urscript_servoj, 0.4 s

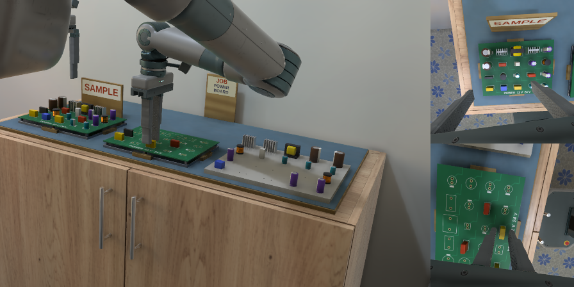R joints 59 27 -76 109 63 -97 -8, 521 -87 57, 0 0 -100, -100 9 0, 27. L joints 66 44 -63 100 74 -102 50, 617 284 169, 0 0 -100, 0 -100 0, 128. Torso joints 776. Base. Camera -573 -622 446, 90 30 -31, 33 -94 8
servoj([1.0231, 0.4777, -1.3346, 1.9056, 1.1004, -1.6920, -0.1353]) # right
rq_move(200) # right
servoj([1.1463, 0.7690, -1.0995, 1.7405, 1.2951, -1.7769, 0.8706]) # left
rq_move(0) # left
set_torso([0.776])
set_base([0.000, 0.000, 0.0000])

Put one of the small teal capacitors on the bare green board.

servoj([1.0650, 0.6120, -1.2779, 1.9413, 1.1814, -1.7025, -0.2327]) # right
set_base([0.000, 0.000, 0.0003])
